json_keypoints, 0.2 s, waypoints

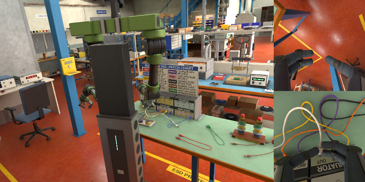R 497 -15 70, 27 9 -96, 23 96 15, 4, tips 0 -9 126, 12 12 130, -12 12 131. L 302 561 112, 25 11 -96, -42 91 0, 27, tips 0 22 130, 12 -22 131, -12 -21 131. Base. Camera -1106 -548 838, 88 35 -33, 34 -94 -9
{"right": {"points": [464.2, -25.2, 184.8, 494.0, -26.3, 68.0, 499.5, -3.4, 71.6], "thumb": [0.0, -8.9, 126.0], "index": [11.5, 12.4, 130.3], "middle": [-11.5, 11.7, 131.4]}, "left": {"points": [272.3, 547.1, 227.5, 292.5, 582.0, 112.1, 312.2, 539.4, 112.2], "thumb": [0.0, 22.4, 129.6], "index": [11.5, -21.8, 131.1], "middle": [-11.5, -21.5, 130.8]}, "base": [0.0, 0.0, 0.000]}

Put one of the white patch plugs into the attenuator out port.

{"right": {"points": [499.7, -24.4, 153.8, 527.0, -26.4, 36.5, 530.1, -6.7, 38.7], "thumb": [0.0, 8.5, 112.6], "index": [11.5, -4.1, 119.8], "middle": [-11.5, -7.8, 118.9]}, "left": {"points": [272.3, 547.0, 227.5, 292.5, 581.8, 112.0, 312.1, 539.6, 112.1], "thumb": [0.0, 22.7, 129.9], "index": [11.5, -21.7, 131.1], "middle": [-11.5, -21.4, 130.9]}, "base": [0.1, -0.1, 0.000]}
